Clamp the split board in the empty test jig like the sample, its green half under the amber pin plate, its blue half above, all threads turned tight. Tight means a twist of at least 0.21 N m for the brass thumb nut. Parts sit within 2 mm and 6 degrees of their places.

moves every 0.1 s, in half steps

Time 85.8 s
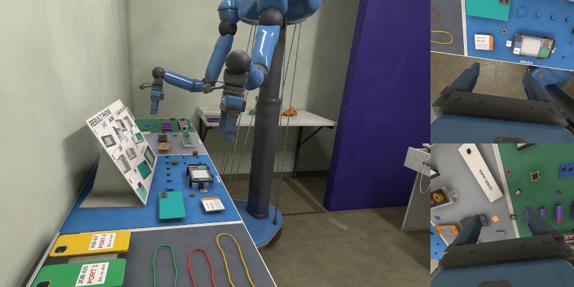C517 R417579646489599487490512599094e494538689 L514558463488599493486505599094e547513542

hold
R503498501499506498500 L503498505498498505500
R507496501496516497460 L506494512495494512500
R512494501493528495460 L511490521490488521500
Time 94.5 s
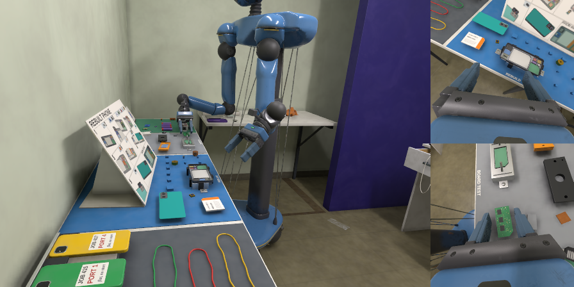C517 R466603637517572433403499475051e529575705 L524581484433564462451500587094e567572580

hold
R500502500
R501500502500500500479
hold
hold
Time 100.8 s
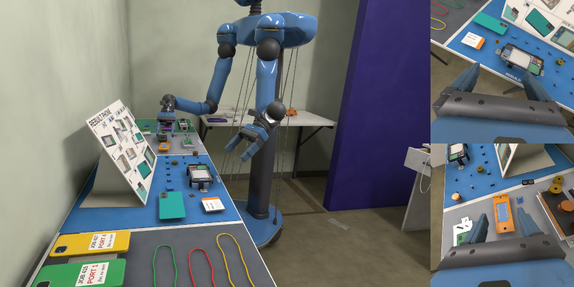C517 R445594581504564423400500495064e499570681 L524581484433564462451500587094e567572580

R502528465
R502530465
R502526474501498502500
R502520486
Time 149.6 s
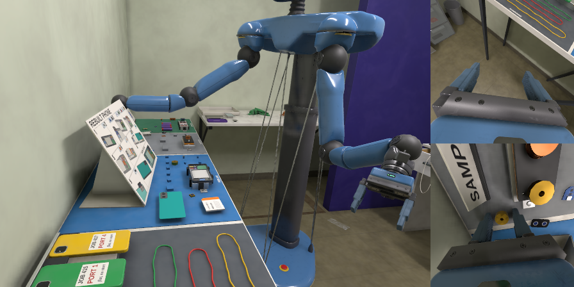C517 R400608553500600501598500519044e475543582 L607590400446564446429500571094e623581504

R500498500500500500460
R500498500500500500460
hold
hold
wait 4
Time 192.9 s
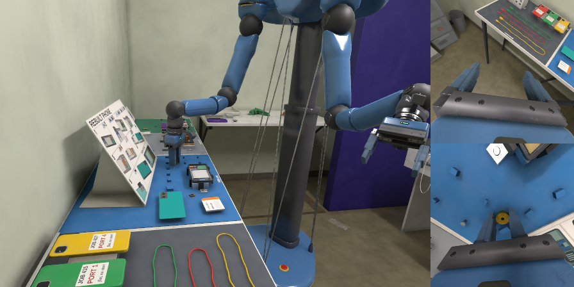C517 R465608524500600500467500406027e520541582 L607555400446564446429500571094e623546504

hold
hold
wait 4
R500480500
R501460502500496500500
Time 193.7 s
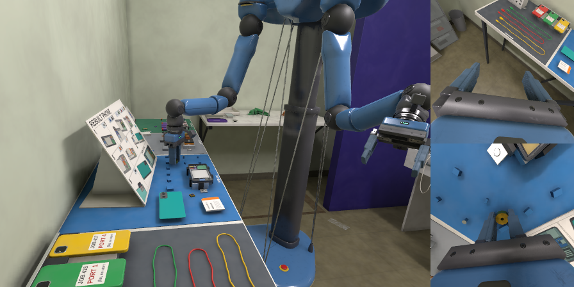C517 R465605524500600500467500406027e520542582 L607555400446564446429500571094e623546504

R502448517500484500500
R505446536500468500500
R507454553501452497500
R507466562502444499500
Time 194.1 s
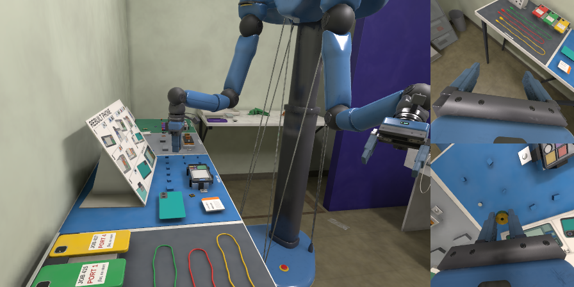C517 R466594533500600500495500400027e523544587 L607555400446564446429500571094e623546504

R508480568500440500500
R510492571500438500500
R510498571502440499500
R510498571502440499500
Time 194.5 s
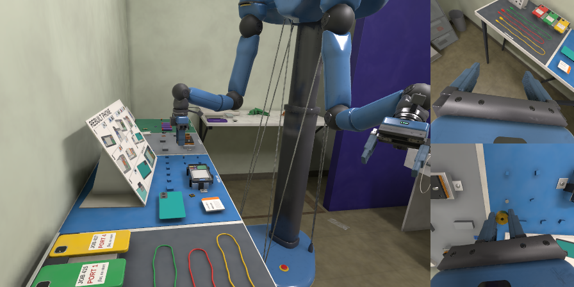C517 R468592549500600500540500409027e529547596 L607555400446564446429500571094e623546504

R508500572500438500500
R509500574500438500500
R510500571501438502500
R509500570501440502500
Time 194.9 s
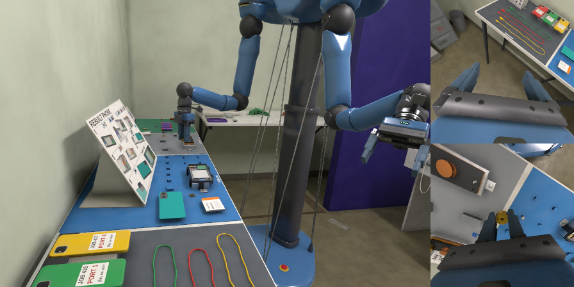C517 R470592563500600500574500433027e537549604 L607555400446564446429500571094e623546504

R509500565502446499500
R508500554502454499500
R505500540500466500500
R502500526500478500500
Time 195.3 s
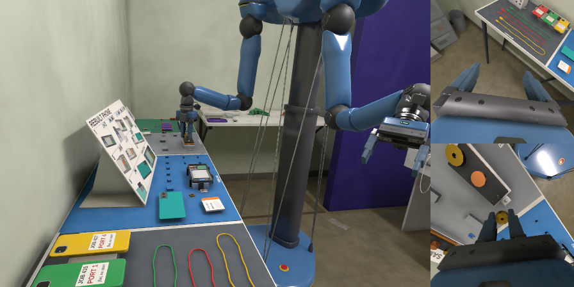C517 R472593576500600499593500464027e543550608 L607555400446564446429500571094e623546504

R502498512503488501500
hold
R500500500500500500500
hold
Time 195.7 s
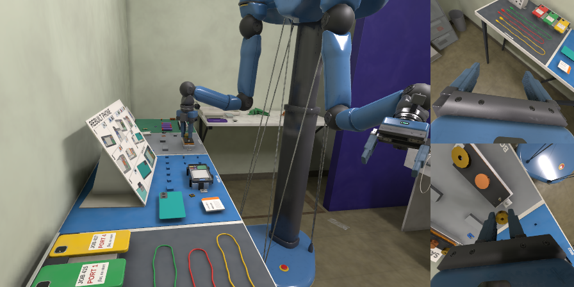C517 R472592577500600500594500467027e544550609 L607555400446564446429500571094e623546504

hold
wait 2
R505504513
R509510527
R510512533
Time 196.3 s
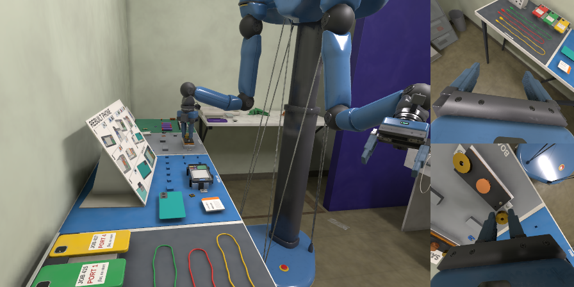C517 R473594579500600500594500467027e546550610 L607555400446564446429500571094e623546504

R510510528
R507510517
R504512507
R501510502
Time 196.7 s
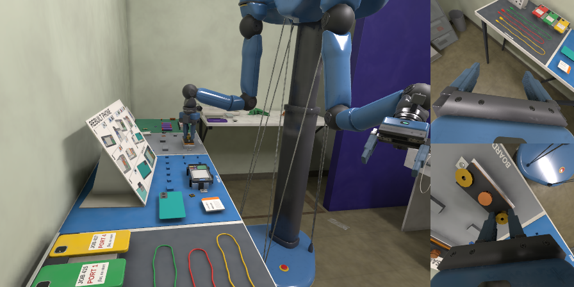C517 R475596584500600500594500467027e549550611 L607555400446564446429500571094e623546504

R498508501
R500510500
R500508500
R500504500
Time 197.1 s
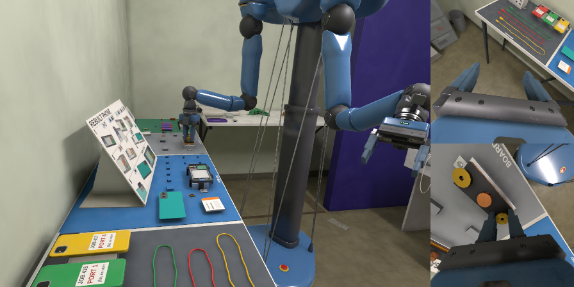C517 R475598583500600500594500467027e549550611 L607555400446564446429500571094e623546504

hold
hold
hold
R500502500500542500500
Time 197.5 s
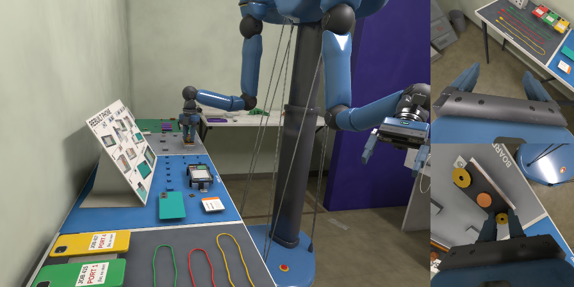C517 R475598583500600500594500467027e549550611 L607555400446564446429500571094e623546504

R500504500500584500500
R500504500500600500500
R500504500500602500500
R500504500500600500500
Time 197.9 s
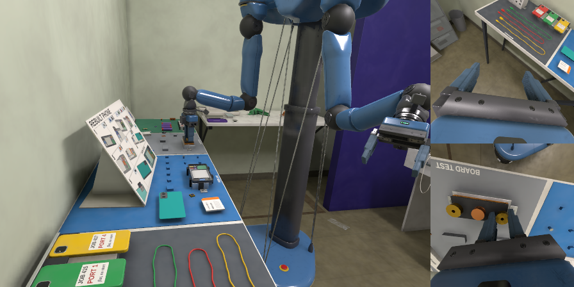C517 R475598583500600500543500410027e549550611 L607555400446564446429500571094e623546504

R500504500500600500500
R500504500500602500500
R500504500500602500500
R500504500500602500500
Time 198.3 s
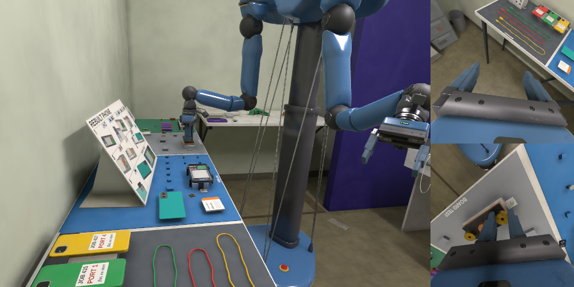C517 R475598583500600500469500405027e549550611 L607555400446564446429500571094e623546504

R500504500500602500500
R500504500500602500500
R500504500500602500500
R500504500500600500500
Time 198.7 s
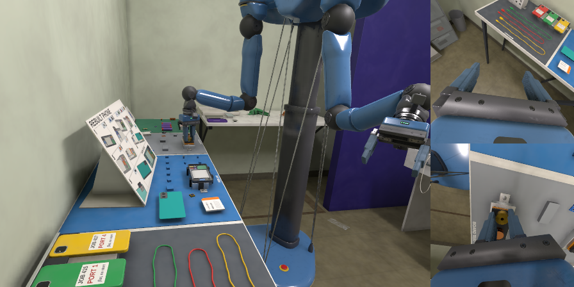C517 R475598583500600500411500454027e549550611 L607555400446564446429500571094e623546504

R500504500500600500500
R500504500500602500500
R500504500500602500500
R500504500500602500500
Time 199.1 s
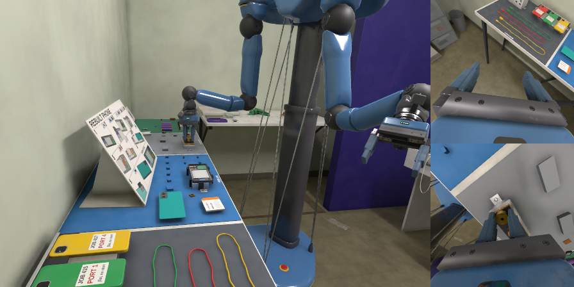C517 R475598583500600500404500528027e549550611 L607555400446564446429500571094e623546504

R500504500500602500500
R500504500500602500500
R500504500500594500510
R500504500500558500509
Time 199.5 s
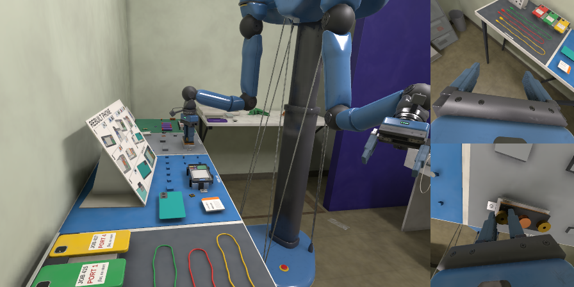C517 R475598583500600500444500583028e549550611 L607555400446564446429500571094e623546504

R500504500500522500500
hold
R500500500500492500500
R501498502500454500500
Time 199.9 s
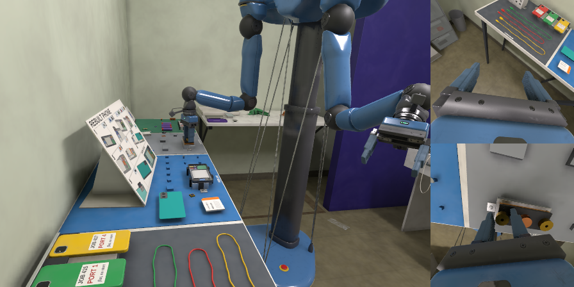C517 R475599583500600500442500581036e549550611 L607555400446564446429500571094e623546504

R501498502500416500500
R500498500500400500500
R500500500500396500500
R500500500500394500500
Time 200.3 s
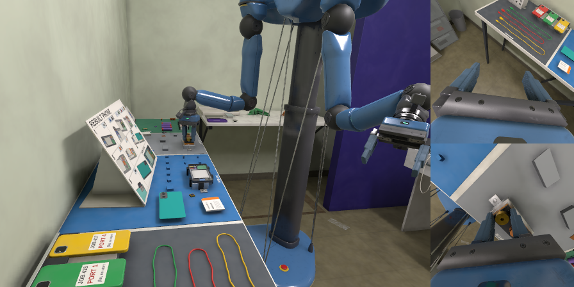C517 R475599584500600500404500529036e549550611 L607555400446564446429500571094e623546504

R500500500500394500500
R500498500500396500500
R500498500500396500500
R500500500500394500500
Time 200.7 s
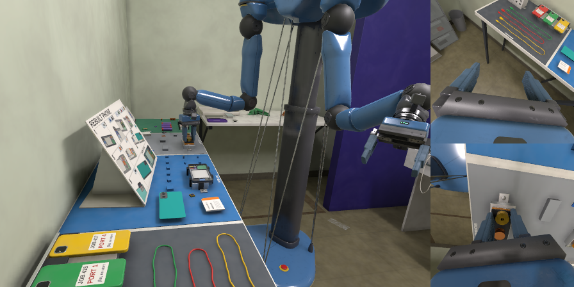C517 R475599583500600500418500442036e549550611 L607555400446564446429500571094e623546504

R500500500500394500500
R500498500499396498500
R500498500500396500500
R500500500500394500500
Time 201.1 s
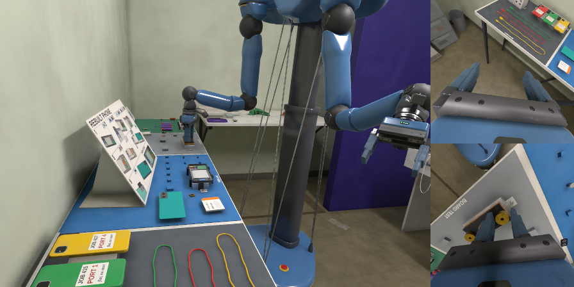C517 R475599583500600500485500401036e549550611 L607555400446564446429500571094e623546504

R501500502500394500500
R500498500500396500500
R500498500500396500500
R500500500500394500500
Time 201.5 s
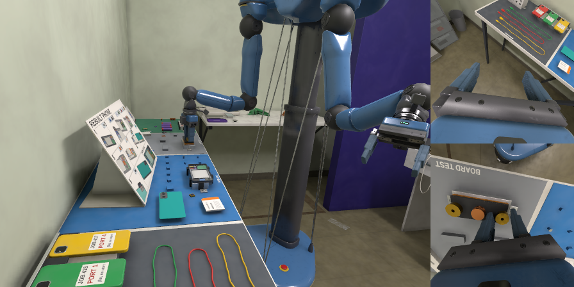C517 R475598583500600500561500421036e549550611 L607555400446564446429500571094e623546504

R500500500500394500500
R500500500500396500500
R500498500500396500500
R500498500500394500500
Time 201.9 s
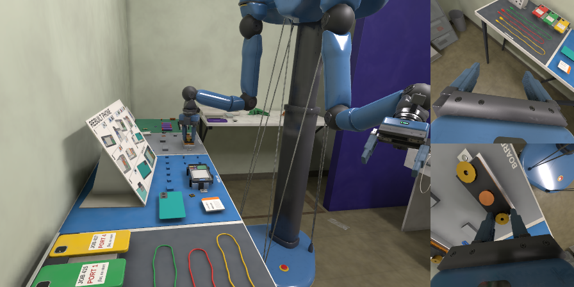C517 R475598583500600500599500489036e549550611 L607555400446564446429500571094e623546504

R500500500500394500500
R500500500500396500500
R500498500500396500500
R500498500500394500500
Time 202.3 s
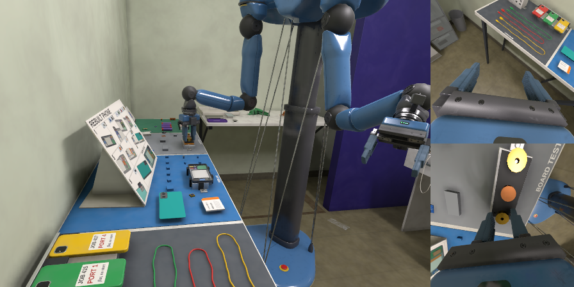C517 R475598583500600500577500564036e549550611 L607555400446564446429500571094e623546504

R500500500500402500500
R500500500500440500500
R500500500498480501500
hold
